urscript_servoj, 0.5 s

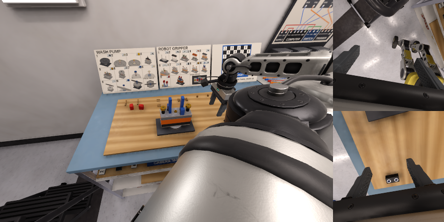R joints 77 129 -92 124 -89 76 -53, 156 -512 140, 0 0 -100, 74 -68 0, 70. L joints 15 119 12 115 128 -101 28, 288 365 388, 0 0 -100, 0 -100 0, 110. Torso joints 449. Base. Head -51 45. Camera 92 -63 504, 45 -55 -70, -77 -63 0
servoj([1.3393, 2.2573, -1.6000, 2.1593, -1.5606, 1.3194, -0.9295]) # right
rq_move(92) # right
servoj([0.2552, 2.0786, 0.2053, 1.9990, 2.2309, -1.7570, 0.4805]) # left
rq_move(0) # left
set_torso([0.449])
set_base([0.000, 0.000, 0.0000])
set_head([-0.8848, 0.7810])

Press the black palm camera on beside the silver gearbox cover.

servoj([1.3858, 2.3354, -1.8808, 1.8918, -1.5887, 1.1121, -1.2862]) # right
servoj([0.2551, 2.0776, 0.2042, 1.9986, 2.2295, -1.7570, 0.4796]) # left
